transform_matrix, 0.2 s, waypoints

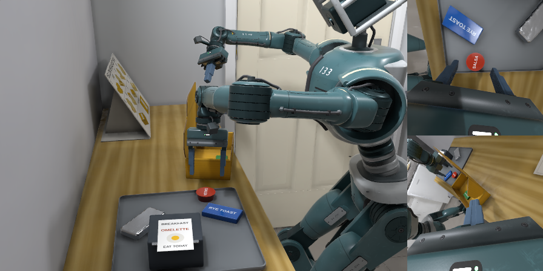R 482 -309 1038, 14 76 -64, 80 -46 -38, 0. L 436 150 891, 1 24 -97, 100 1 1, 74. Base. Camera 317 1197 1425, 11 -92 -38, -99 -12 -1
right matrix: 0.579 0.804 0.136 0.482 0.459 -0.459 0.760 -0.309 0.674 -0.378 -0.635 1.038; gripper: 0.000
left matrix: -0.016 1.000 0.006 0.436 0.972 0.014 0.236 0.150 0.235 0.009 -0.972 0.891; gripper: 0.074
base: 0.000 0.000 0.000

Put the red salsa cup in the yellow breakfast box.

right matrix: 0.579 0.804 0.136 0.482 0.459 -0.459 0.761 -0.309 0.675 -0.378 -0.634 1.038
left matrix: -0.013 1.000 0.005 0.437 0.972 0.011 0.234 0.152 0.234 0.008 -0.972 0.868
